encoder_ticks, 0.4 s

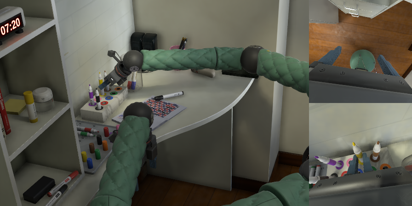R joints 79 43 -75 79 51 -53 40, 1085 -326 847, 76 5 -64, 6 -100 -1, 15. L joints 88 53 -79 126 93 -98 73, 613 187 866, 0 0 -100, 0 -100 0, 110. Torso joints 468. Base. Camera 9 1191 1768, 42 -77 -49, -89 -45 -7
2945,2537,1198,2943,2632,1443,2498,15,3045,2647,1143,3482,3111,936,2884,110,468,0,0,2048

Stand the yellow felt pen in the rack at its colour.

2937,2536,1198,2941,2625,1450,2501,0,3045,2647,1143,3482,3111,936,2884,110,468,0,0,2048
